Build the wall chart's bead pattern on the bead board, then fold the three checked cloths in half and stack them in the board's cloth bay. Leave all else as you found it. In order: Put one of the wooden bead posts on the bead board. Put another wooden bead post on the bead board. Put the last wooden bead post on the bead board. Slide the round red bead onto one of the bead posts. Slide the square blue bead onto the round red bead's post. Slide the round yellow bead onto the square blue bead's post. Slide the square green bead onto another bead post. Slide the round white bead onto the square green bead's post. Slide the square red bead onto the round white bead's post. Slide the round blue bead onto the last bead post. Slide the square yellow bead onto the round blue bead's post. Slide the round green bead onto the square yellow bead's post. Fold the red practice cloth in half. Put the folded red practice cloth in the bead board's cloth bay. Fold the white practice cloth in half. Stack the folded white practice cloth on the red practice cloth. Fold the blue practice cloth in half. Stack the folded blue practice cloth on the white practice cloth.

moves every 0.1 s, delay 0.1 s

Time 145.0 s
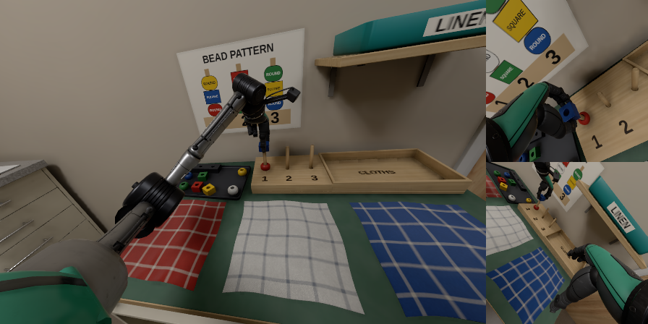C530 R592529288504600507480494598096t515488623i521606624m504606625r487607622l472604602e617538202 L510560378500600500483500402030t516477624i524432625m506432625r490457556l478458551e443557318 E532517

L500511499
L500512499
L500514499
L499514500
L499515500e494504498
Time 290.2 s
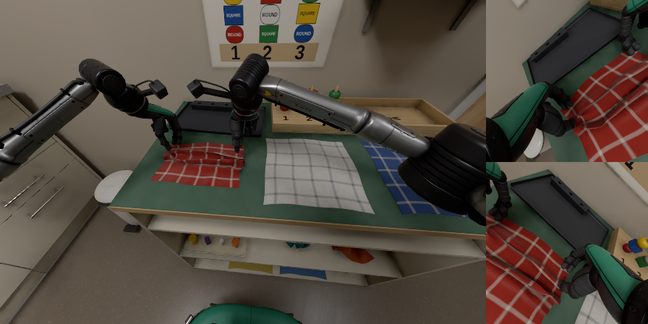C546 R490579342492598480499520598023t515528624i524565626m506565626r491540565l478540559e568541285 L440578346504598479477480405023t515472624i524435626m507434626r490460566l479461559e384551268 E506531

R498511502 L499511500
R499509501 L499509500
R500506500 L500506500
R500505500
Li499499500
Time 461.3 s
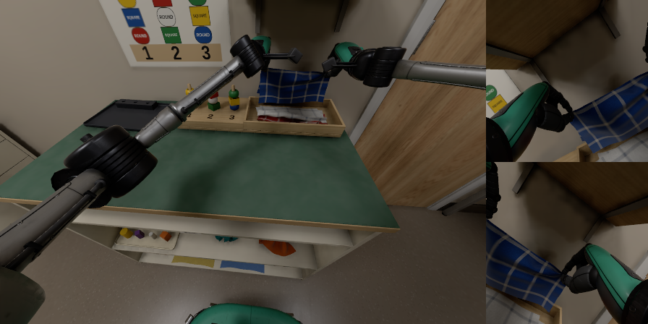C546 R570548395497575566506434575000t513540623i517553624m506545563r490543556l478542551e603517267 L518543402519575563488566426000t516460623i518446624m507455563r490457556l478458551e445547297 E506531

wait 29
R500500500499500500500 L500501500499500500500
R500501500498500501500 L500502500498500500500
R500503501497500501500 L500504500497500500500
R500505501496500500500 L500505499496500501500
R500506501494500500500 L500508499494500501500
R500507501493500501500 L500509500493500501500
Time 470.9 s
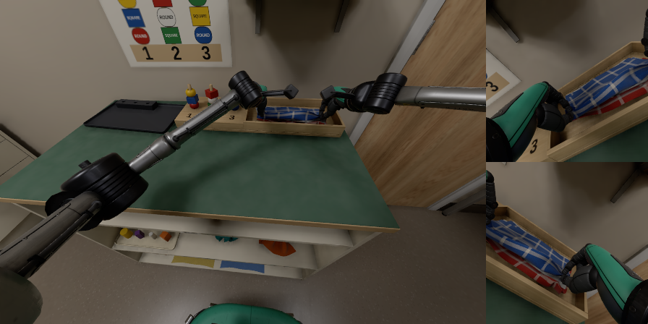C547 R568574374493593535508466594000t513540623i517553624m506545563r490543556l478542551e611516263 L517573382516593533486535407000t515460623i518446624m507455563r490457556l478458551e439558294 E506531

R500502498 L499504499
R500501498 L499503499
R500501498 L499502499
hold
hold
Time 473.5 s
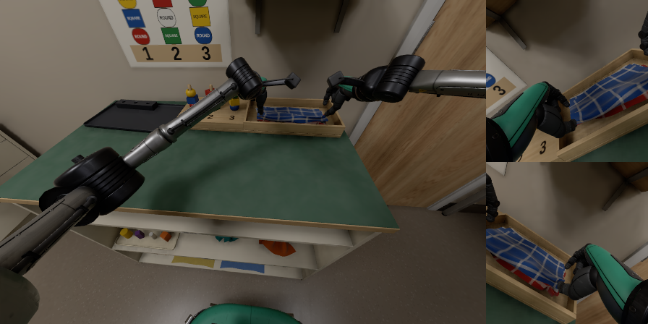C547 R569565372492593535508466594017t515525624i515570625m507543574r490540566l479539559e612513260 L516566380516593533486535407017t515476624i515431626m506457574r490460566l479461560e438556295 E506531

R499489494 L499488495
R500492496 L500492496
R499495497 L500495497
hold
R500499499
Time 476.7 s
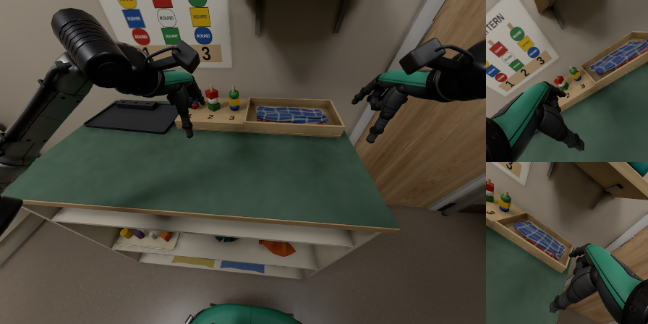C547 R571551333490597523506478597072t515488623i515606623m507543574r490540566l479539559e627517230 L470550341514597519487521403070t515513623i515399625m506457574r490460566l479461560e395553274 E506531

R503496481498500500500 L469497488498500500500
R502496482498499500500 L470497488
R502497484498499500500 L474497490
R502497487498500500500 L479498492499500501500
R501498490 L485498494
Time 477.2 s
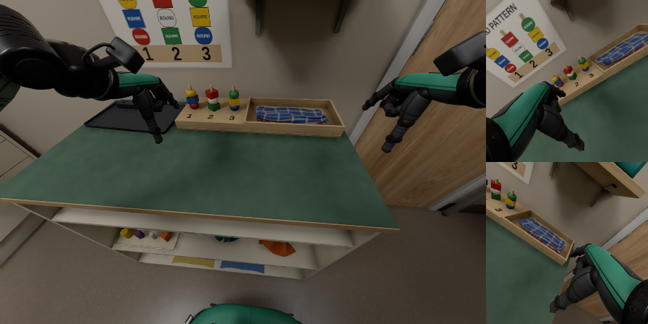C547 R572549323490597520506481598072t515488623i515606623m507543574r490540566l479539559e629522224 L455549335514598517488519403070t515513623i515399625m506457574r490460566l479461560e383548260 E506531

R501499494499500500500 L489499496
R501499497 L494499498
hold
hold
hold
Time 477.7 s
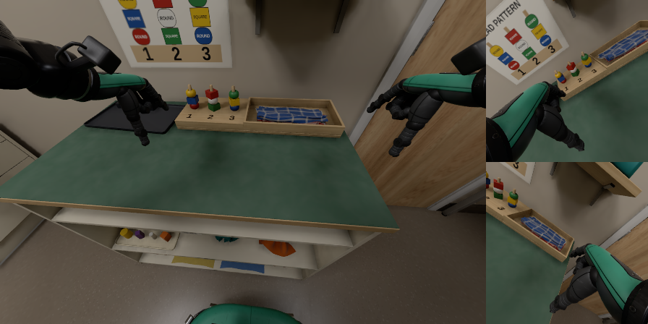C547 R573549320490598519506482598072t515488623i515606623m507543574r490540566l479539559e629523222 L450549333513598517487518403070t515513623i515399625m506457574r490460566l479461560e380544254 E506531

hold
hold
hold
hold
hold
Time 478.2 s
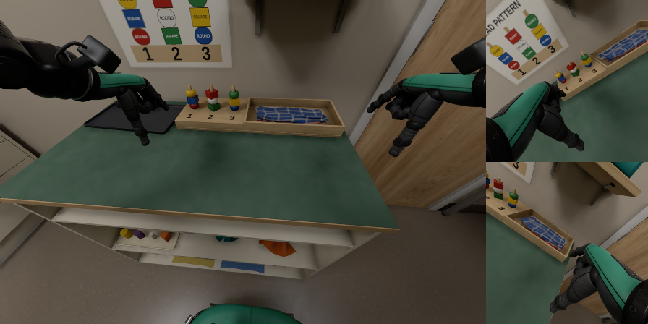C547 R573549320490598518506482598072t515488623i515606623m507543574r490540566l479539559e629523222 L450549333513598517487518402070t515513623i515399625m506457574r490460566l479461560e380544254 E506531

hold
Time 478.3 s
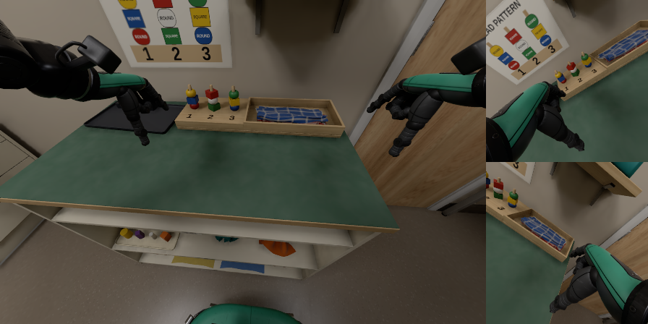C547 R573549320490598518506482598072t515488623i515606623m507543574r490540566l479539559e629523222 L450549333513598517487518402070t515513623i515399625m506457574r490460566l479461560e380544254 E506531

hold
hold
hold
hold
hold
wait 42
done
